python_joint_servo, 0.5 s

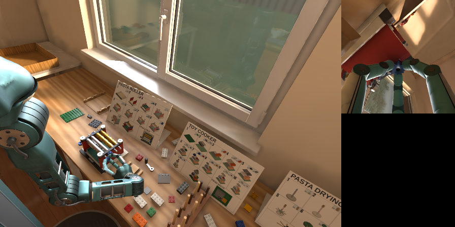R joints 19 -3 85 51 -99 -135, 299 140 98, -26 96 0, -36 -10 93, 18, tips 0 -18 152, 15 9 152, -15 9 152. Torso joints 654. Base. Camera 161 -458 918, 49 59 -64, 81 -57 10
arm.servo_j([0.337, -0.056, 1.480, 0.890, -1.721, -2.350])
arm.gripper.move(0.018)
arm.move_thumb(0.000, -0.018, 0.152)
arm.move_index(0.015, 0.009, 0.152)
arm.move_middle(-0.015, 0.009, 0.152)
torso.move(0.654)
base.move(0.000, 0.000, 0.000)

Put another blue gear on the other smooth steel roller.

arm.servo_j([0.310, -0.073, 1.501, 0.896, -1.702, -2.329])
arm.gripper.move(0.003)
arm.move_thumb(0.000, -0.008, 0.147)
arm.move_index(0.000, 0.000, 0.145)
arm.move_middle(-0.001, 0.003, 0.145)
